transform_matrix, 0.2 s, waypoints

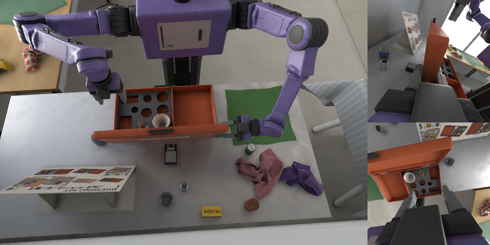R 380 -269 363, 0 0 -100, -1 -100 0, 69. L 470 103 215, -7 -98 -18, -97 2 24, 34. Base. Camera 817 -49 1111, -40 2 -92, 8 100 -1
right matrix: 1.000 -0.005 -0.001 0.380 -0.005 -1.000 -0.004 -0.269 -0.001 0.004 -1.000 0.363; gripper: 0.069
left matrix: 0.233 -0.970 -0.070 0.470 -0.195 0.024 -0.981 0.103 0.953 0.242 -0.184 0.215; gripper: 0.034
base: 0.000 0.000 0.000

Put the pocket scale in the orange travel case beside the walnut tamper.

right matrix: 1.000 -0.005 -0.001 0.380 -0.005 -1.000 -0.003 -0.269 -0.001 0.003 -1.000 0.363
left matrix: 0.191 -0.980 -0.062 0.463 -0.196 0.024 -0.980 0.103 0.962 0.200 -0.187 0.218; gripper: 0.033
